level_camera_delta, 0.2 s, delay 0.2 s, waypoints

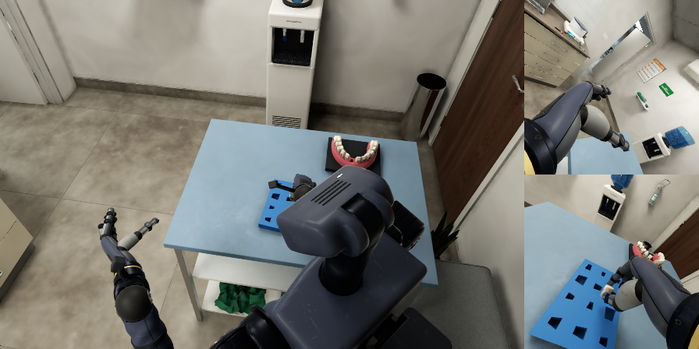R 117 1043 829, -17 96 21, 28 -16 95, 6, tips 15 30 124, 16 58 126, 7 44 67, -10 40 59, -21 40 54. L -313 769 535, 25 5 97, 97 -5 -25, 96, tips 15 12 123, 21 -106 124, 4 -106 125, -13 -107 122, -28 -104 102. Base. Camera 1997, 1 75 66, 100 -1 0

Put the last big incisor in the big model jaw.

R572488560499498500494t502518494i503484493m500500497r500501498l500501498 L501500500 B500500500
